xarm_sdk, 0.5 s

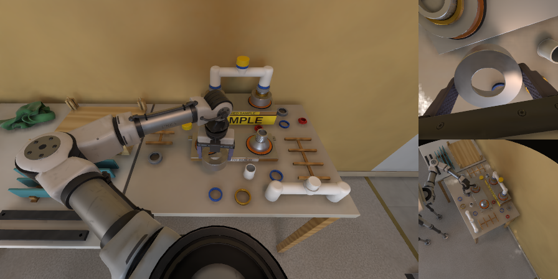R 628 32 902, 0 1 -100, 3 -100 -1, 93. Base. Camera 248 9 1421, 66 8 -75, 11 -99 0
arm.set_servo_cartesian([627.8, 32.2, 901.7, -179.6, -0.1, 1.7])
arm.set_gripper_position(722)
base.move(0.0, 0.0, 0.0)

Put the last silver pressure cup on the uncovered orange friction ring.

arm.set_servo_cartesian([698.2, -59.2, 936.1, -179.8, -0.3, 1.6])
arm.set_gripper_position(688)
base.move(0.1, 0.0, 0.0)
